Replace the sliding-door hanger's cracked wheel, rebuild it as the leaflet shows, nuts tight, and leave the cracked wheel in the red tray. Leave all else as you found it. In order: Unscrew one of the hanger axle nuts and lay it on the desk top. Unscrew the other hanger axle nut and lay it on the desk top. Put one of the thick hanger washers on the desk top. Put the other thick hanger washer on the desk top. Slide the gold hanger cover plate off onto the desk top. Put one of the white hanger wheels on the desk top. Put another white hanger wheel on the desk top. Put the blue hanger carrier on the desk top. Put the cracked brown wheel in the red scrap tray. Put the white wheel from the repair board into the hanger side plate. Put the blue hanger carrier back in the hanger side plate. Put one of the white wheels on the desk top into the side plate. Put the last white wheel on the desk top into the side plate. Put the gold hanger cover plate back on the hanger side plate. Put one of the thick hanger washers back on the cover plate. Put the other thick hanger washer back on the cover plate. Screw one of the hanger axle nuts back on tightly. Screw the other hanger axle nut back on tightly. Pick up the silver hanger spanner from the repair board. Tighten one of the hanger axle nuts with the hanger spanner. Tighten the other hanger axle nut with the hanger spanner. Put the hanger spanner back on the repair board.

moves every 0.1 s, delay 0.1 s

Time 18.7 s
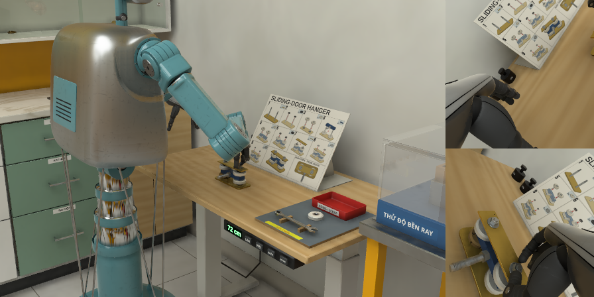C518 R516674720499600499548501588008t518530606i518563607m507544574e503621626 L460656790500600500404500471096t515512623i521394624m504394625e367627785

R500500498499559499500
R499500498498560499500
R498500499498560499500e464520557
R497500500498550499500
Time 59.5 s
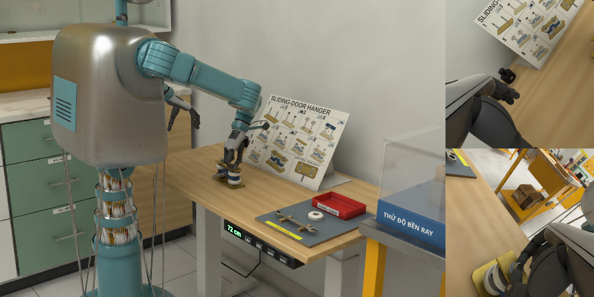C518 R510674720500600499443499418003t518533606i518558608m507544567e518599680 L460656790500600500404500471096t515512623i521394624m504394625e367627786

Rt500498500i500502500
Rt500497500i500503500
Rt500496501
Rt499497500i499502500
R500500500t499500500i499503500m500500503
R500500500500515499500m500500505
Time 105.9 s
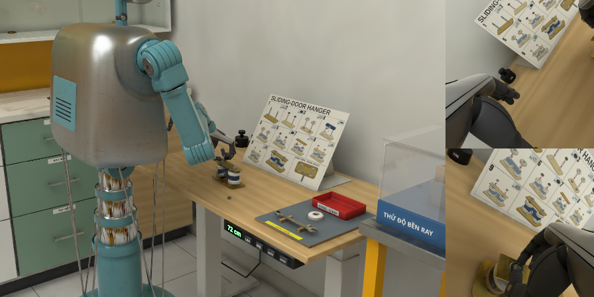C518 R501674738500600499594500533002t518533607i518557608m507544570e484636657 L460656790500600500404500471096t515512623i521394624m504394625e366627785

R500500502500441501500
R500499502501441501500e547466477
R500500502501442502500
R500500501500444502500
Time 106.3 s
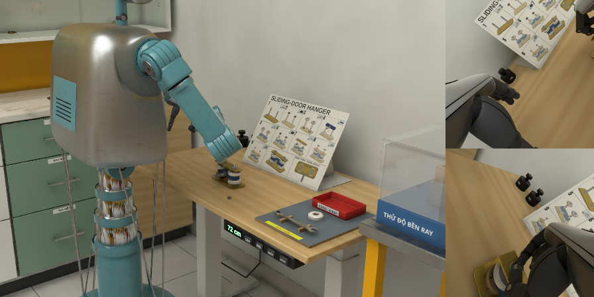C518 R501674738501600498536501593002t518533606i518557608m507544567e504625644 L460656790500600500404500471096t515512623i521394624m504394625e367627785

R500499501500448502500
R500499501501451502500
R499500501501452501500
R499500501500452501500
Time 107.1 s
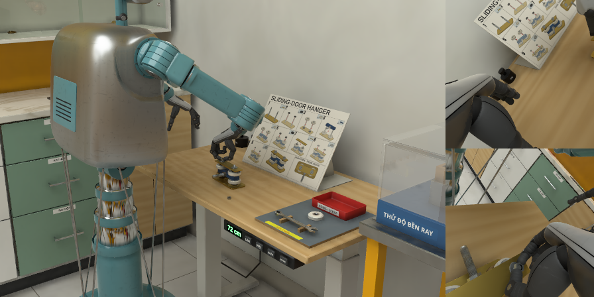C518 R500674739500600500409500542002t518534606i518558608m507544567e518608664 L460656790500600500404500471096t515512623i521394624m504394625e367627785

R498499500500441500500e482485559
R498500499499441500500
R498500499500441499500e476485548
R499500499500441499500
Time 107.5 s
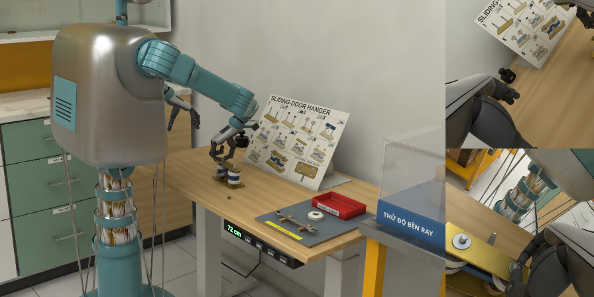C518 R499674738499600500409499458002t518534606i518557608m507544567e511603688 L460656790500600500404500471096t515512623i521394624m504394625e367627785

R500500499500447499500
R500500500499468499500
R500500500500488499500i501496497
hold
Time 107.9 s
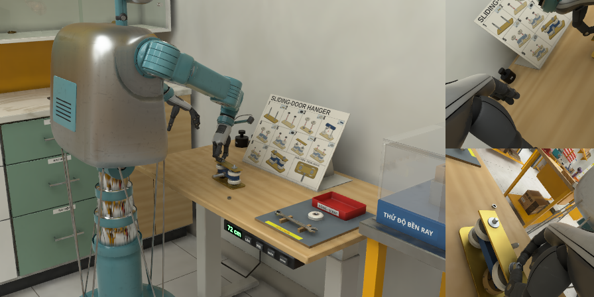C518 R499674738499600499457499410002t518533606i518557608m507544567e503599699 L460656790500600500404500471096t515512623i521394624m504394625e367627785

hold
Rt499501500i500497499
Rt500501500i500499500
Rt500499500i500501500
Rt500498500i500501500
Rt500497500i500502499
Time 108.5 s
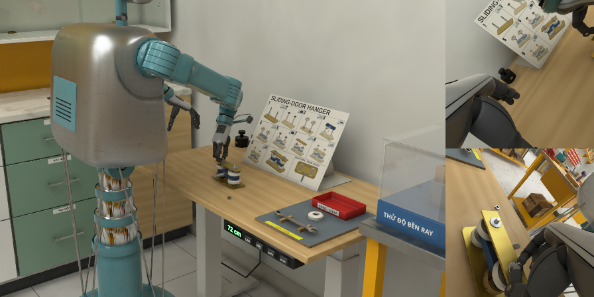C518 R499674738500600500459500409003t518533607i518558608m507544567e503599699 L460656790500600500404500471096t515512623i521394624m504394625e367627785

Rt500497501i500502500
Rt500498500i500503500
Rt500500499i499504500m500500502
R500500500500505500500m500500504
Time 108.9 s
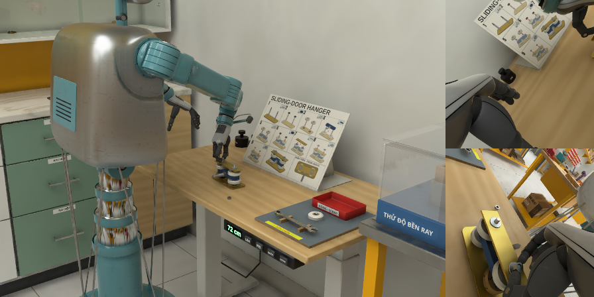C518 R499674738500600500459500409008t518530607i518561608m507544567e503599699 L460656790500600500404500471096t515512623i521394624m504394625e367627785

R500500501500526500500m500500506
R501501501500547500500
R501501501499557500500t499500500m500500503
R501500501500558500500m500500502
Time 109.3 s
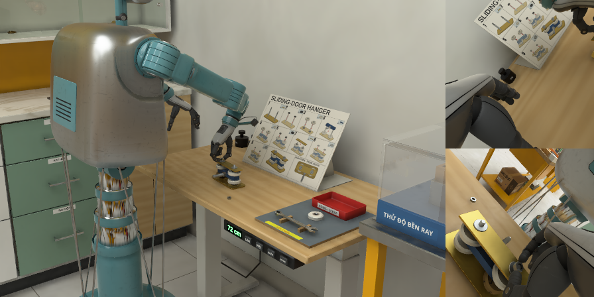C518 R499674738500600500422500437009t518530606i518564608m507543572e506601695 L460656790500600500404500471096t515512623i521394624m504394625e367627785

R501500501500558500500e526510449
R502500501500559500500
R502500500500559500500
R502499500501558500500
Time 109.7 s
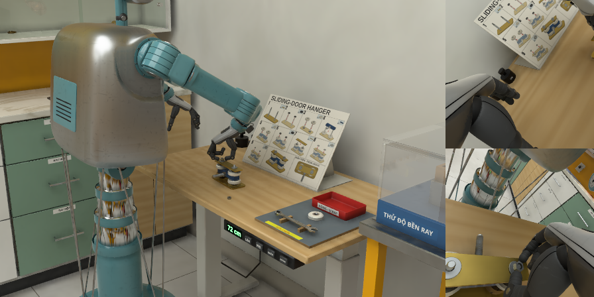C518 R500674739501600498402501518009t517530606i518564608m507543574e516606675 L460656790500600500404500471096t515512623i521394624m504394625e366627785

R501499499501555500500
R501500499501552500500
R500500499501550500500e492515462
R500500499501548500500
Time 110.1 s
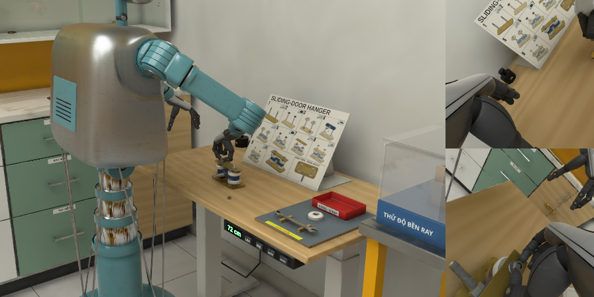C518 R501674739500600498444502583009t517530606i518564608m507543574e519609654 L460656790500600500404500471096t515512623i521394624m504394625e367627785

R500500499501548499500e478525476
R500500500501550499500
R500500499501552499500
R500500499500555498500
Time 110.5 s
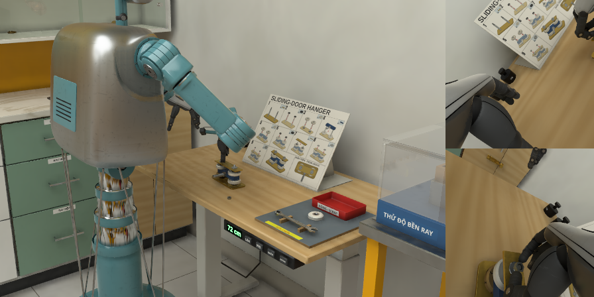C518 R501674738499600499513501599009t517530606i518564608m507543574e511619643 L460656790500600500404500471096t515512623i521394624m504394625e367627785

R500500499500558498500
R500499499500560498500
R499499498500560498500e453523538
R498500499499559498500
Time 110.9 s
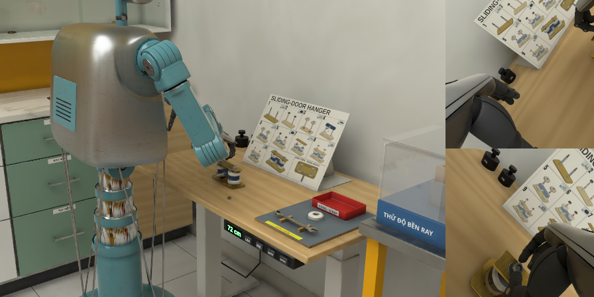C518 R501674738499600500583501556009t517530606i518564608m507543574e492633649 L460656790500600500404500471096t515512623i521394624m504394625e367627785

R498500500499553499500
R497499500499533499500t501501500
R498499499
hold
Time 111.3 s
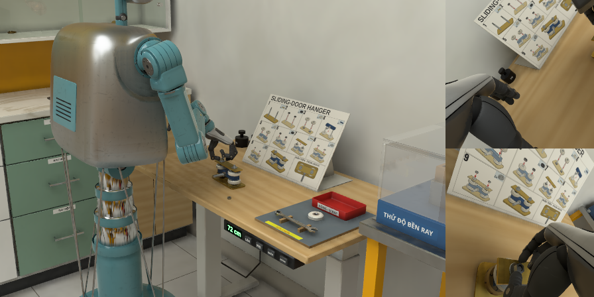C518 R500674737500600500600500498009t517530606i518564608m507543574e476637665 L460656790500600500404500471096t515512623i521394624m504394625e367627785

hold
Rt500503500i501497500
Rt500504500i501495500
Ri501495500
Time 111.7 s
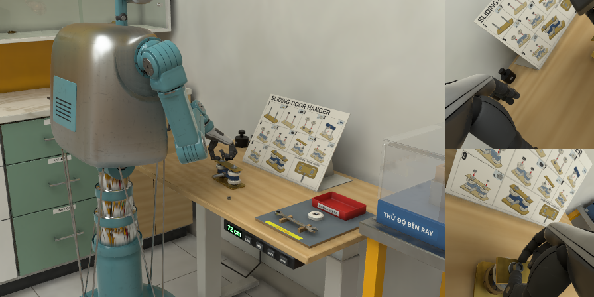C518 R500674737500600500600500498006t518532606i518563608m507543574e476637665 L460656790500600500404500471096t515512623i521394624m504394625e367627785

Rt500498500i500495500
Ri500495500
Ri500495500
Rt500502499i500499499
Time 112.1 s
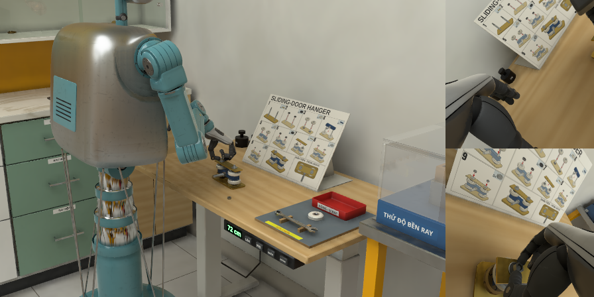C518 R500674737500600500600500498005t518531607i518557608m507543574e476637665 L460656790500600500404500471096t515512623i521394624m504394625e367627785

Rt500505498i500498497m500500498
R500500501500495500500t500506498i501497497m500500497
R501500501500474500500t500504498m500500497e520498479
R502500502500453500500t500504498i501495498m500500497
R503500501500444500500m500500497
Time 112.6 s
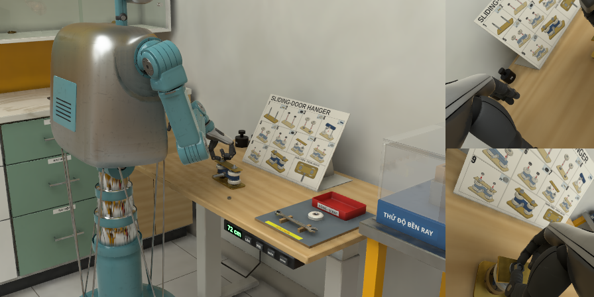C518 R500674737500600499599500514002t518533606i519557607m507543571e479637661 L460656790500600500404500471096t515512623i521394624m504394625e367627785

R502500502500442501500m500500497e547480460
R501500502500441501500m500500497
R501500502500442501500
R501500502500443502500m500500497
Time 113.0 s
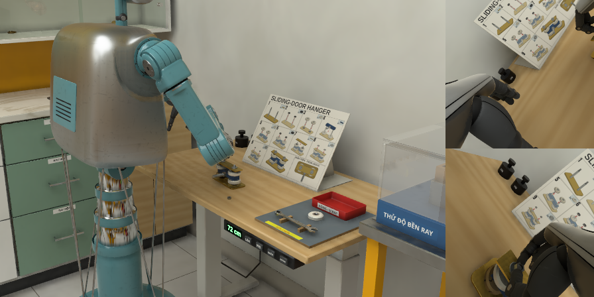C518 R501674738501600498556501583002t518534606i519557607m507544568e498630646 L460656790500600500404500471096t515512623i521394624m504394625e367627785

R500500502500444502500
R500499501501448502500m500500497
R500499501501451502500
R500500501500451501500e518476529
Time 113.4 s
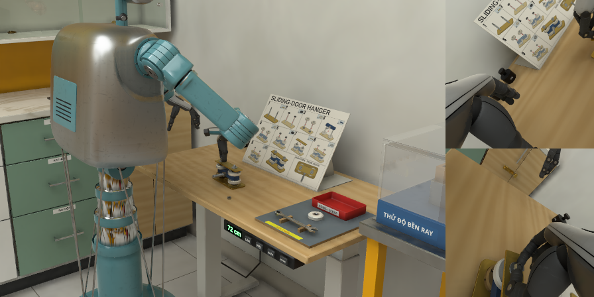C518 R500674738501600499478501598001t518534606i519557607m507544565e515615645 L460656790500600500404500471096t515512623i521394624m504394625e367627785

R500500501500451501500m500501499
R500500501500450501500
R499499501499446501500
R499498501499442501500
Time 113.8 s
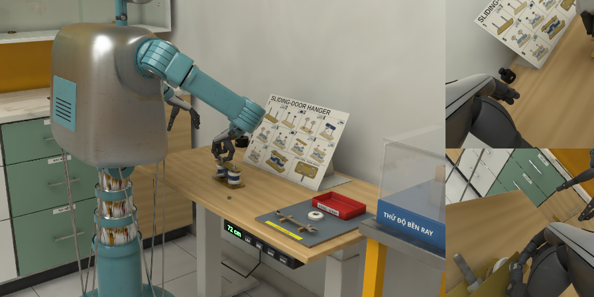C518 R500674739501600500420501560002t518534606i519557608m507544563e519608659 L460656790500600500404500471096t515512623i521394624m504394625e367627785

R499497500500440501500
R498496500500440500500e483483558
R499495499499440500500e480481555
R499492499499447500500e481484543
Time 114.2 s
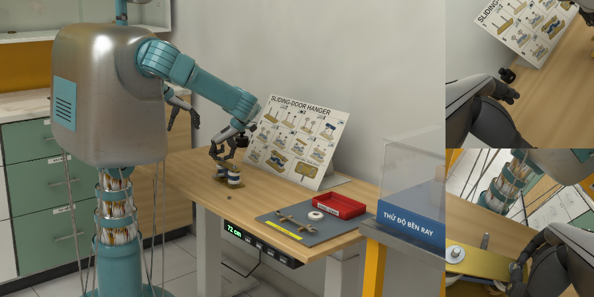C518 R499674739500600500402500478002t518534606i519557608m507545563e513604682 L460656790500600500404500471096t515512623i521394624m504394625e367627785

R499486500499469500500
R500484500
R500490499
hold
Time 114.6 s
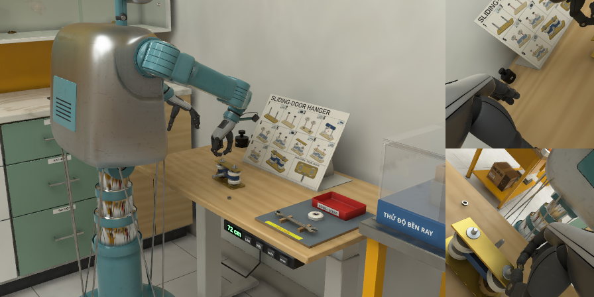C518 R499669739500600500424500435002t518534606i519557608m507545563e510599692 L460656790500600500404500471096t515512623i521394624m504394625e367627785

hold
hold
R501500488500517500500
R501500476500534500500t501504498i501494497
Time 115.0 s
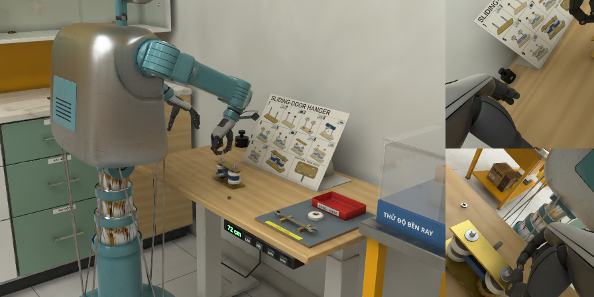C518 R499668738500600500424500435002t518534606i519557608m507545563e510598692 L460656790500600500404500471096t515512623i521394624m504394625e367627785

R502500469500541500500
R501499469500542500500e523505433
R501499470500542500500t500504498e517502432
R501500470500542501500e510501432
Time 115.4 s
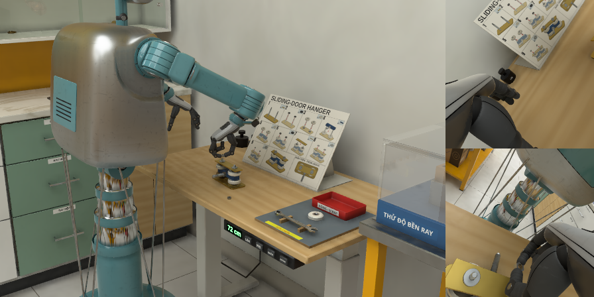C518 R500668727501600500401501484002t518534606i518557608m507545563e521602668 L460656790500600500404500471096t515512623i521394624m504394625e366627785

R501501469500542501500e504499432
R501500470500542500500e499494433
R501499470500542500500e494490436
R501500470501542500500e490487440
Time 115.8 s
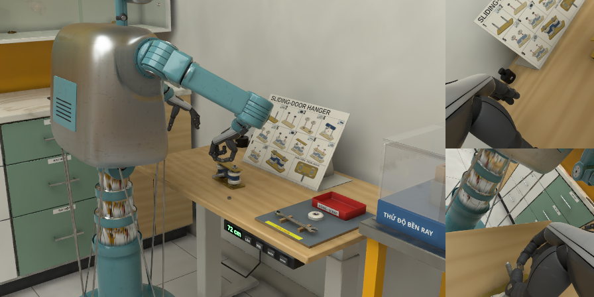C518 R500668715501600499410501544002t518534606i518557608m507545563e523601639 L460656790500600500404500471096t515512623i521394624m504394625e366627785

R501504470501542500500
R501510471500540500500
R501523478500531501500
R500537485501521501500
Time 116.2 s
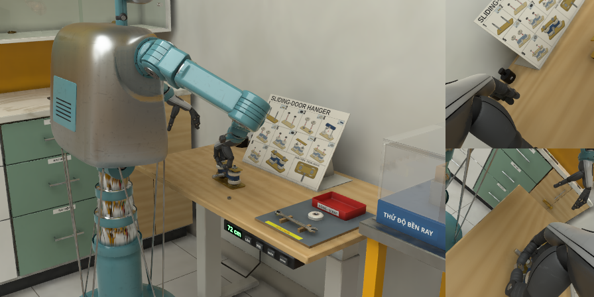C518 R501670702501600499452502588002t518534606i518557608m507545563e518596616 L460656790500600500404500471096t515512623i521394624m504394625e366627785

R500545492500511500500
R500545497500504500500
R500533499
R500519500
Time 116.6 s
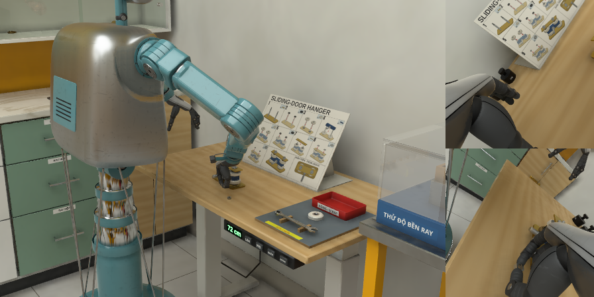C518 R501687698500600499470501596002t518534606i518557608m507545563e514602614 L460656790500600500404500471096t515512623i521394624m504394625e367627785

R500508500
R500503500
hold
hold
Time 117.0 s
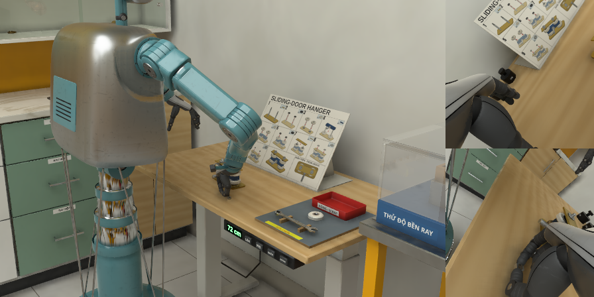C518 R501692698500600499470501596002t518534606i518557608m507545563e513604616 L460656790500600500404500471096t515512623i521394624m504394625e367627785

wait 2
Rt500502499i501497498
Rt499500500i500499500
Rt500499500i500501500
Rt500498500i499501500
Rt501497499i500502499
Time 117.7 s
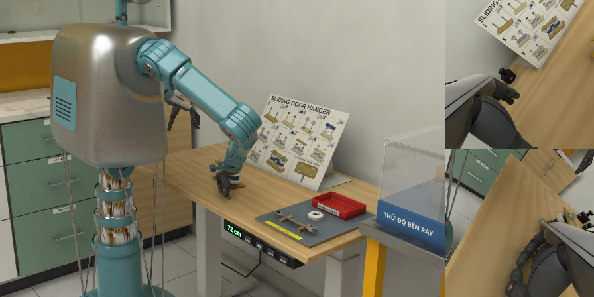C518 R501692698500600499470501596003t518534606i518558609m507545563e513604616 L460656790500600500404500471096t515512623i521394624m504394625e367627785

Rt500497500i500503499
Rt499491500i499510499m500499504
Rt499491502i499511500m500499506
Rt499491502i499508500m500500506
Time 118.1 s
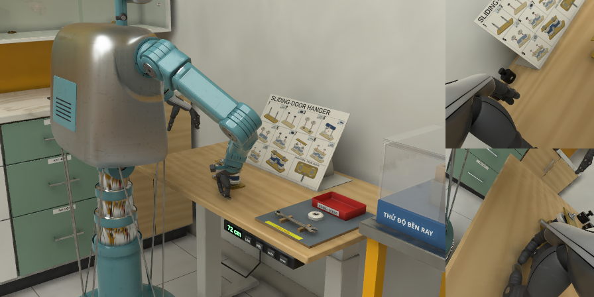C518 R501692698500600499470501596010t518529606i518563607m507544564e513604616 L460656790500600500404500471096t515512623i521394624m504394625e367627785

Rt499495500m499500506
R500492500t500499499m499500505
R500478500t500501499m500500504
R500468500t500503500
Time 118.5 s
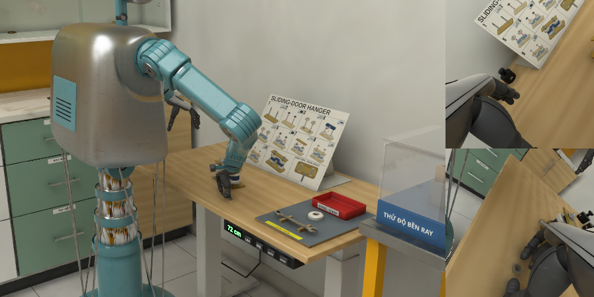C518 R501691698500600499470501596022t517521607i517570607m506543572e513604616 L460656790500600500404500471096t515512623i521394624m504394625e367627785

R500465500t500502500
R500465501m500500501
R500465504
R499471513500499500500
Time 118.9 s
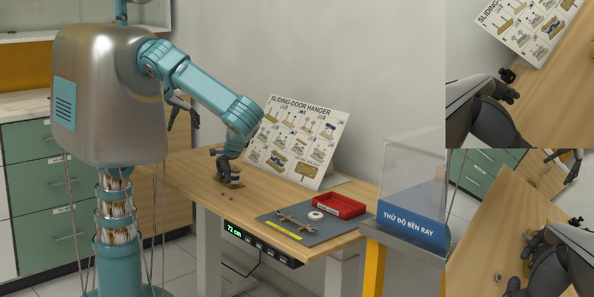C518 R501676698500600499471501596019t517523606i517571607m507544574e515597611 L460656790500600500404500471096t515512623i521394624m504394625e367627785

R500481529500498500500
R500491541500497500500
R500497546500496500500e511517542
R500499547500496500500
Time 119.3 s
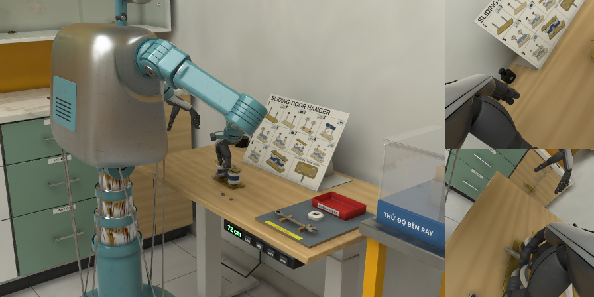C518 R501668709500600499468501595019t517523606i517571607m506544574e518599618 L460656790500600500404500471096t515512623i521394624m504394625e367627785

R500500547500496500500
R499500548500497500500
R499500548500497500500
R499500537501497500500
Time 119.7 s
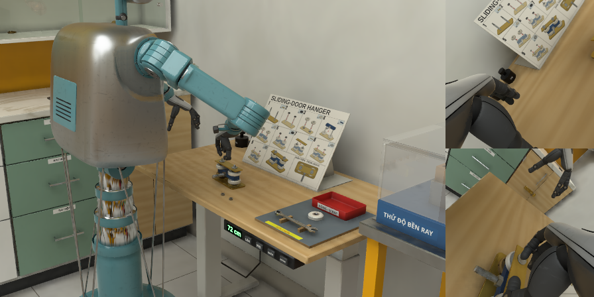C518 R501668729500600499463501593019t517523606i517571607m506544574e520605638 L460656790500600500404500471096t515512623i521394624m504394625e367627785

R500500518
hold
hold
hold
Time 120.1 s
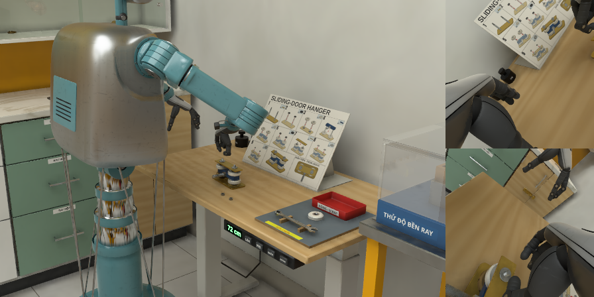C518 R500668739500600499460501592019t517523606i517571607m506544574e520607648 L460656790500600500404500471096t515512623i521394624m504394625e367627785

R500511499500502500500
R500520499500504500500
R500521499
R500515500
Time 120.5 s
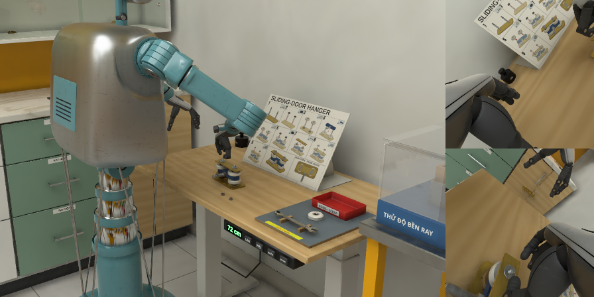C518 R500672738500600499463501593019t517523606i517571607m506544574e519609647 L460656790500600500404500471096t515512623i521394624m504394625e367627785

R500508500
hold
hold
Rt500504500i500496501
hold
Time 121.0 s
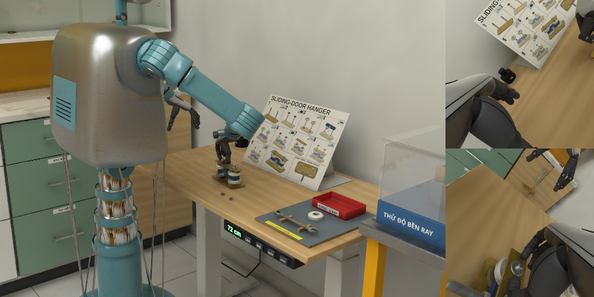C518 R501675738500600500463500593019t517523606i517570607m506544574e518611648 L460656790500600500404500471096t515512623i521394624m504394625e367627785

Ri500496501
Rt501503500i501495500
hold
Rt501502500i501495500
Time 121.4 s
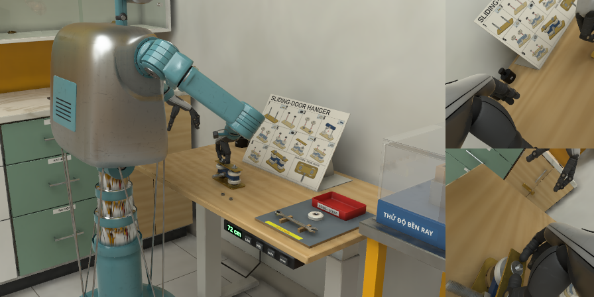C518 R500675739500600500463500593012t517527606i517565607m506544574e518611648 L460656790500600500404500471096t515512623i521394624m504394625e366627785

Rt500502500i500496501
Rt500503500i500496501
Rt500501500i499500500
Rt500501499i500499499m500500499
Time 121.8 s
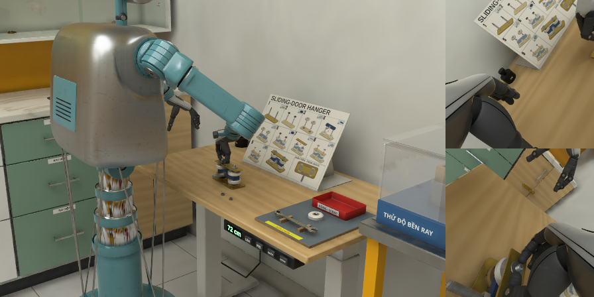C518 R500675739500600500463500593008t517529607i518561608m506544574e518611648 L460656790500600500404500471096t515512623i521394624m504394625e367627785

Rt500502498i500498498m500500497
hold
R500499500t501503499i501496499m500500497
R500494500m500500497
R501486500i501495499m500500497
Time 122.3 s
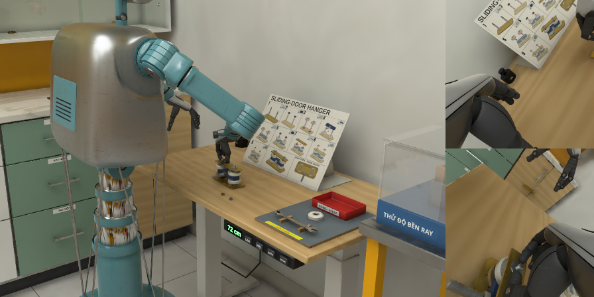C518 R500675738500600500463500593007t518530606i518562607m506544571e518611648 L460656790500600500404500471096t515512623i521394624m504394625e367627785

R500478500t500503498m500500497
R500481500
R500490500m500500497
Rm500500497
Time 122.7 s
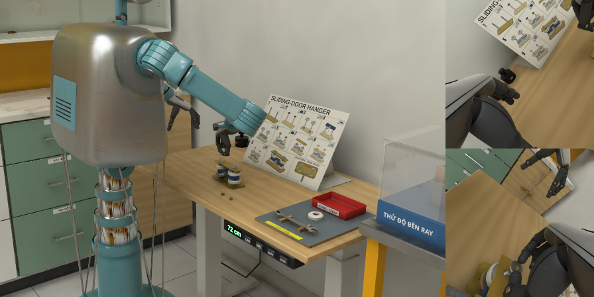C518 R501668738500600500463500593007t518531607i518561608m507544567e520608647 L460656790500600500404500471096t515512623i521394624m504394625e367627785

Rt499501499i500497498
Rt499500499m500501500
R505500491m500500502
R513500473
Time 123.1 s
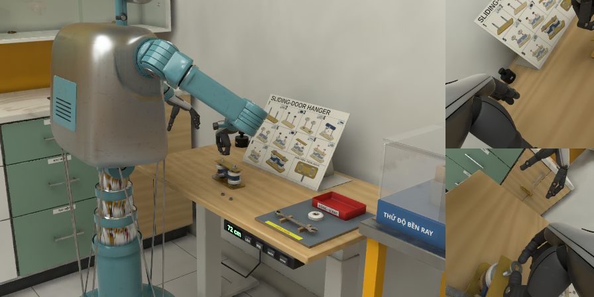C518 R501668738500600500463500593008t518530607i518561608m507544565e520608647 L460656790500600500404500471096t515512623i521394624m504394625e367627785

R518500460
R520500456
R520500456e501481461
R520500456
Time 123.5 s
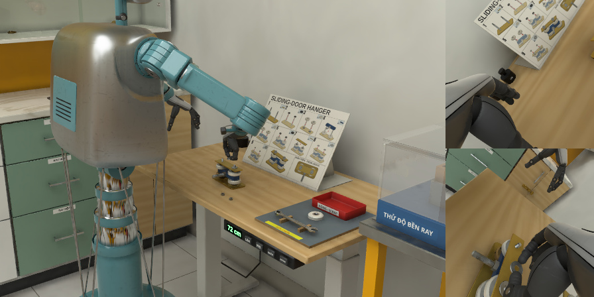C518 R508668722500600500463500593008t518530606i518561607m507544567e521603633 L460656790500600500404500471096t515512623i521394624m504394625e366627785

R520500456
R520501456
R519503457
R519508458
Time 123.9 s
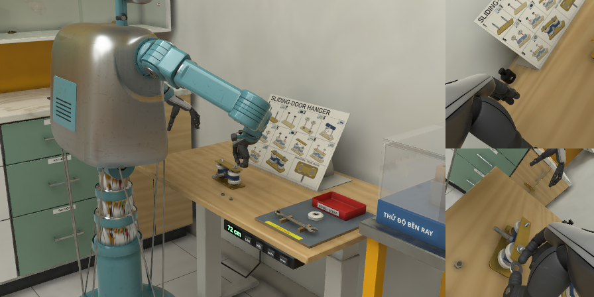C518 R517668703500600500463500593008t518530606i518561607m507544567e519595617 L460656790500600500404500471096t515512623i521394624m504394625e367627785

R516519467
R510533480
R504542491
R501545497
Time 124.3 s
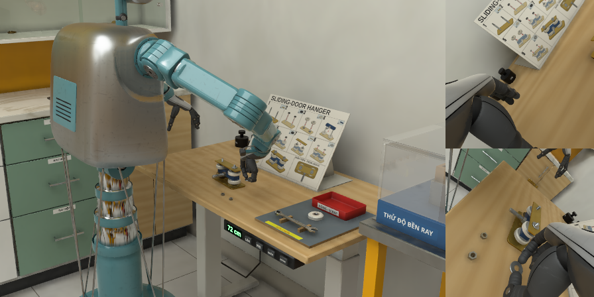C518 R523678691500600500463500593008t518530606i518561607m507544567e516593610 L460656790500600500404500471096t515512623i521394624m504394625e367627785

R500537499
R500524500t500502499i501497499
R500512500e500505505
Rt500501499e502500503
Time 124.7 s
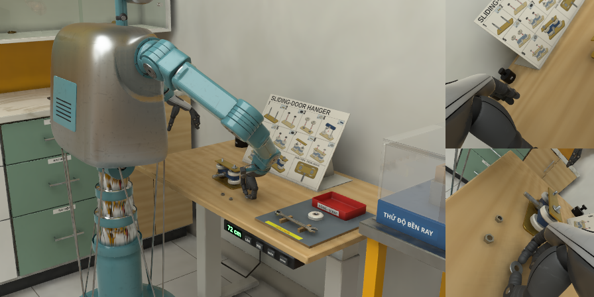C518 R523691691500600500463500593007t518530607i518561608m507544567e514602615 L460656790500600500404500471096t515512623i521394624m504394625e367627785

R500501500i500497499
Rm500500501
hold
Rt500501500i500499500
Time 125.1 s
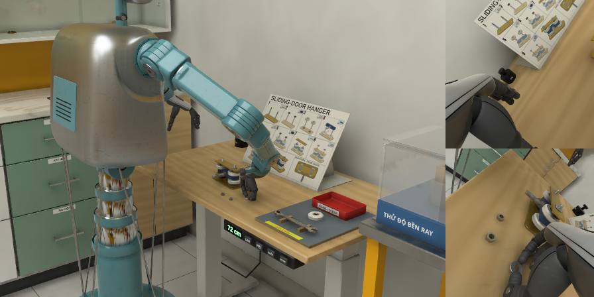C518 R523692691500600500463500593007t518530606i518561608m507544567e515602616 L460656790500600500404500471096t515512623i521394624m504394625e367627785

Rt500501500i501500500m500500499
Rt500499500i500501500m500500499
Rt500498500i500502500
Rt500497500i500503500
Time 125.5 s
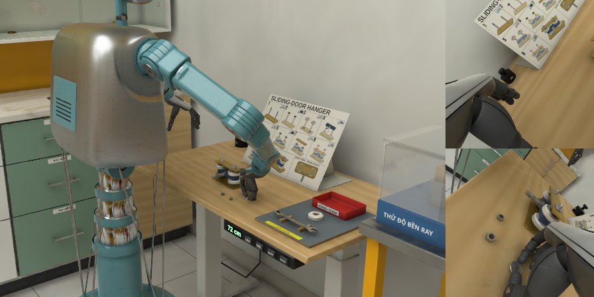C518 R523692691500600500463500593008t518530607i518562608m507544567e515602616 L460656790500600500404500471096t515512623i521394624m504394625e367627785

Rt499493501i499508500m500500503
Ri499508500m500500505
Rt499496500m500500506
Rt500499499
